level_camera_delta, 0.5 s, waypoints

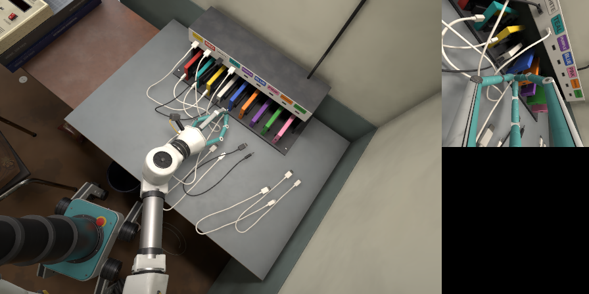R 77 789 367, 60 38 70, 78 -48 -41, 1, tips 0 -10 198, 3 1 197, -7 3 199. Base. Camera 841, 8 95 31, 100 -8 0

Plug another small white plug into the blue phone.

R496501503500500500499t500509497i491496496m513493495 B500500500
